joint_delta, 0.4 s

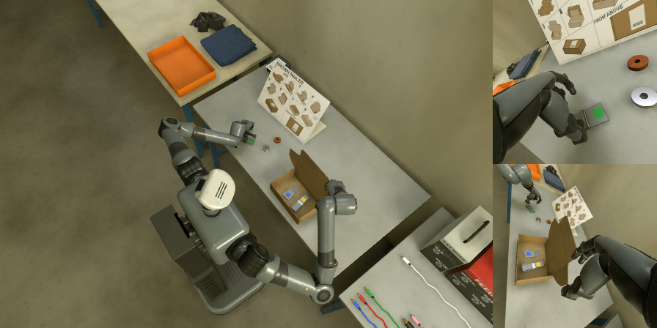R joints 34 50 -3 129 79 -98 6, 495 -173 1166, 1 0 -100, 63 78 0, 62, tips 17 7 124, 27 86 125, 6 86 125, -16 86 121. L joints 2 82 -36 112 24 -57 93, 497 457 857, 0 -1 -100, -77 -64 0, 35, tips 17 -11 112, 27 -81 114, 6 -44 75, -13 -40 67. Torso joints 701. Base. Camera -45 -431 2438, 24 41 -88, 83 -55 -3

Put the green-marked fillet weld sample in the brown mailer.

R500500500500501500500501t500500500i500500500m500500500r500500500 L498487486490477504513499t500500500i500500500m500500500r500500500 B500500500
